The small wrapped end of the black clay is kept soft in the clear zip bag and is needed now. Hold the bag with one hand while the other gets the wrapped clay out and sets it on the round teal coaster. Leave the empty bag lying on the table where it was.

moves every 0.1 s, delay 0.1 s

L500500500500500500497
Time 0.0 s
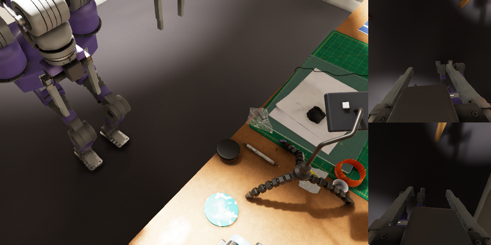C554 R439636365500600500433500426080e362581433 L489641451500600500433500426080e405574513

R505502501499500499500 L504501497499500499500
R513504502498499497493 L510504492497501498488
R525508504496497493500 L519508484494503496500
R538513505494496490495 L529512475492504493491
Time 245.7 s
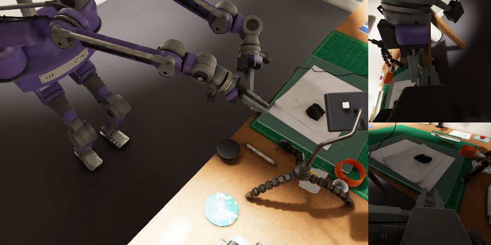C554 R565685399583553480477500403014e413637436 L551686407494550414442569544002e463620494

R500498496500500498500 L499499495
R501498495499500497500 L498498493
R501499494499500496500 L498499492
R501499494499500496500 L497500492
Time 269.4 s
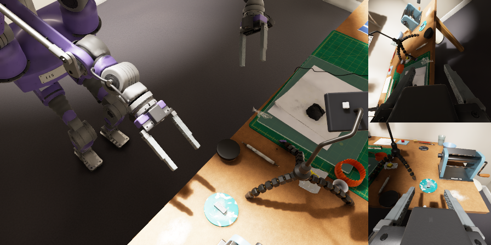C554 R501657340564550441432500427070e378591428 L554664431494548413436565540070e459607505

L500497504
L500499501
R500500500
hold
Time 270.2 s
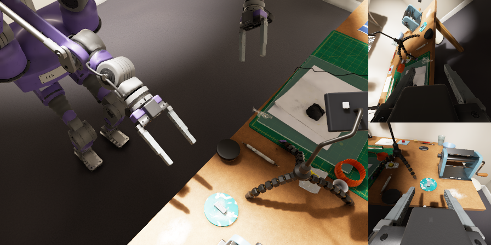C554 R499656341563550441432500427070e376590429 L554662433494548413435565540070e458606506

hold
hold
hold
hold
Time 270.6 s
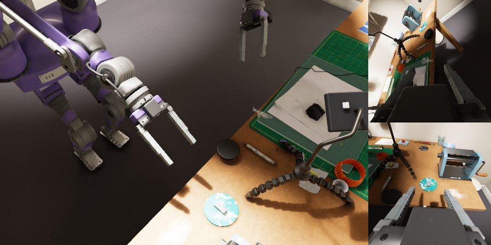C554 R499656341563550441432500427070e376590429 L554662433494548413435565540070e458606506

done
